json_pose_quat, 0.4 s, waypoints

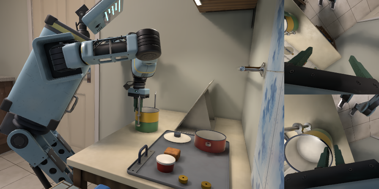R 407 -82 94, 0 -1 -100, -68 74 -1, 16. L 478 191 295, 0 0 -100, 0 100 0, 110. Base. Camera 192 -1082 346, 23 96 -16, 97 -22 4
{"right": {"position": [0.407, -0.082, 0.094], "rotation": [0.002, 0.363, -0.932, 0.005], "gripper": 0.016}, "left": {"position": [0.478, 0.191, 0.295], "rotation": [0.000, 0.000, 1.000, 0.000], "gripper": 0.110}, "base": [0.000, 0.000, 0.000]}

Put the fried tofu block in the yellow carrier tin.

{"right": {"position": [0.405, -0.082, 0.105], "rotation": [0.005, 0.367, -0.930, 0.002], "gripper": 0.022}}
